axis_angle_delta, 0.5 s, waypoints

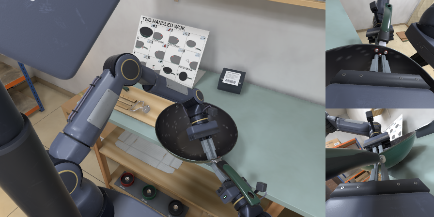R 423 -129 55, 52 85 8, 80 -46 -38, 7. L 446 -101 66, -53 -65 -55, -82 55 13, 8. Base. Camera -70 -199 746, 64 38 -67, 51 -86 0

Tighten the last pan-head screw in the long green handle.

right position: 0.0 0.1 0.1; rotation: 0.58 0.73 0.36 11.4; gripper: 0.4
left position: 0.2 -0.1 0.1; rotation: -0.58 -0.74 -0.35 29.8; gripper: 1.3
base: 0.0 0.0 0.0
